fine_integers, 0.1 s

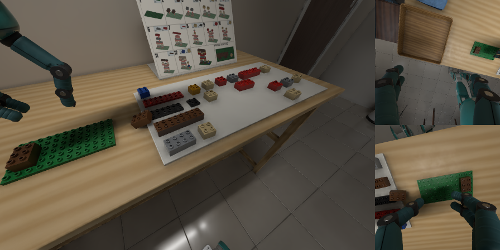R 450 30 878, 0 0 -100, 32 95 0, 52, tips 0 -35 145, 12 34 147, -12 34 147. L 441 400 1124, 0 0 -100, 0 -100 0, 126, tips 0 75 145, 12 -74 147, -12 -74 147. Base. Head -39 46. Camera 169 -51 999, 54 -44 -72, -63 -78 0
44990,3022,87835,-5020,-30996,-43,5194,0,-3519,14541,1151,3407,14657,-1152,3362,14674,44056,40020,112436,31409,11,61,12610,0,7514,14544,1152,-7404,14656,-1151,-7404,14655,0,0,0,-6794,7983

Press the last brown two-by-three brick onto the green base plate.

44967,2848,87781,-5014,-30995,-43,5212,0,-3531,14537,1152,3418,14650,-1151,3374,14667,44081,40021,112413,31409,9,63,12610,0,7514,14544,1152,-7404,14656,-1151,-7404,14656,1,0,0,-6772,7975
